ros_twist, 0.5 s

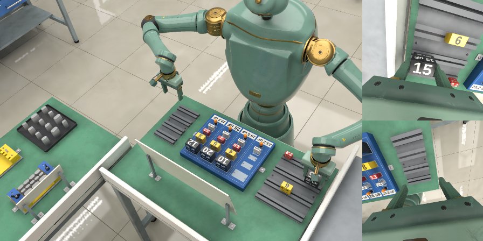R 395 -295 165, 0 0 -100, -6 -100 0, 80. L 438 400 81, 0 0 -100, -6 -100 0, 56. Base. Camera 1229 506 1333, -47 -44 -76, -57 81 -12

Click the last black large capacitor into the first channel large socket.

right_twist: {linear: {x: 0.000, y: 0.000, z: 0.000}, angular: {x: 0.00, y: 0.00, z: 0.00}}
right_gripper: {position: 0.080}
left_twist: {linear: {x: 0.091, y: -0.213, z: 0.057}, angular: {x: 0.00, y: 0.00, z: 0.00}}
left_gripper: {position: 0.046}
cmd_vel: {linear: {x: 0.000, y: 0.000}, angular: {z: 0.000}}
